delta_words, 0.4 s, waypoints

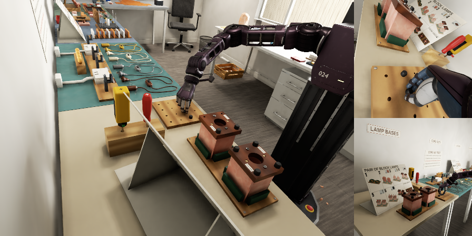R 91 493 771, 0 100 -1, -41 -1 -91, 10, tips 13 26 105, 21 48 106, 5 49 106, -8 34 55, -18 33 50. Base. Camera 519, 6 57 82, 99 -10 0

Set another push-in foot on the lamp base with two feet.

R right 1 up 19 near 2 tipaway 0 close 10t501511496i499492497m500496497r500500497l501500497 B500500500
